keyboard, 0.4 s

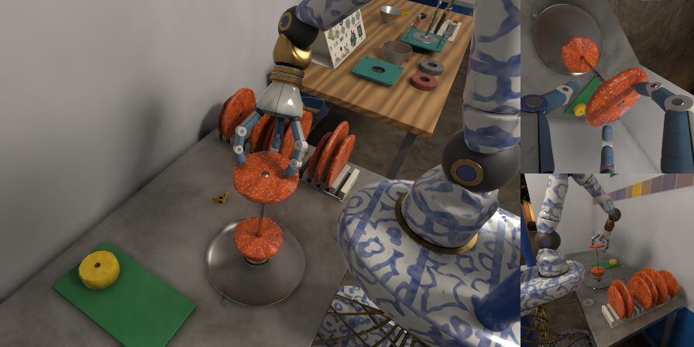R 47 450 480, -16 82 -55, -24 -58 -78, 92, tips 0 -54 147, 47 27 146, -47 27 146. Base. Camera 767, 5 71 70, 100 -7 0

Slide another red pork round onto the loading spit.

> a1 r3 s5 i8 l3
